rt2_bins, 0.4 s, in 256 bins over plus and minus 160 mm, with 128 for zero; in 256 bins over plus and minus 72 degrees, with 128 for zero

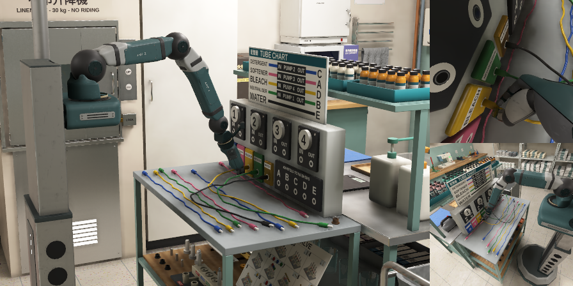R 693 149 52, 51 62 -59, 0 -69 -73, 1, tips 15 35 123, 16 59 125, 7 43 70. Camera -388 -2023 707, 40 89 -22, 91 -41 0

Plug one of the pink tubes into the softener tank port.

0 128 127 129 128 128 128 225 128 127 128 128 129 129 128 128 130
